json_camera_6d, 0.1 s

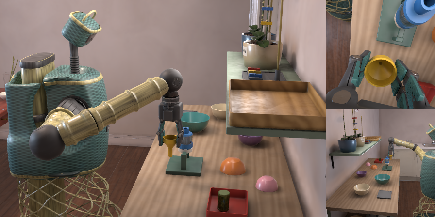R 28 120 1679, 0 96 29, 97 7 -24, 54. Camera 758, 0 -96 -29
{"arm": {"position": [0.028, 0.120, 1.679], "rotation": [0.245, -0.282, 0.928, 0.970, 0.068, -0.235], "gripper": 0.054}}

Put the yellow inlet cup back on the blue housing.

{"arm": {"position": [0.029, 0.067, 1.699], "rotation": [0.237, -0.283, 0.929, 0.972, 0.066, -0.227], "gripper": 0.053}}
